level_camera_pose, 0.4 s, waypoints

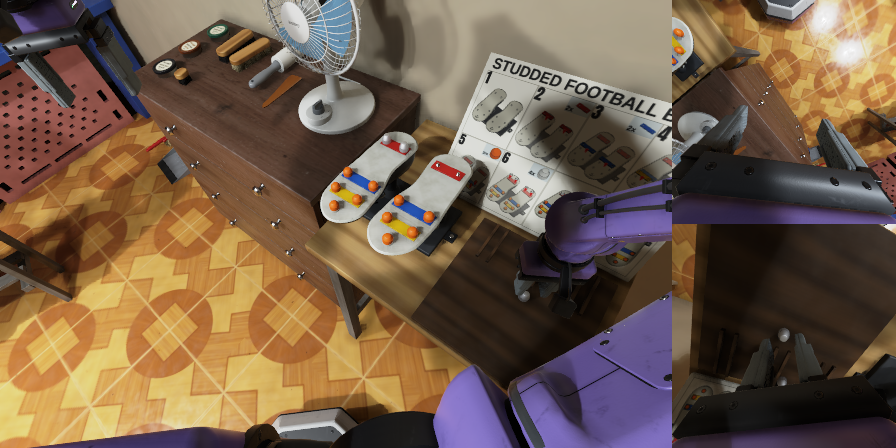R 278 623 250, 0 100 0, -99 0 15, 31. L -383 264 442, 0 100 0, -100 0 -10, 94. Base. Camera 681, -10 83 55, 99 13 0
R570656313500600500401500515031 L404566360500600500400500490094 B500500500

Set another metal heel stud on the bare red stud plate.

R570665313500600500401500515031
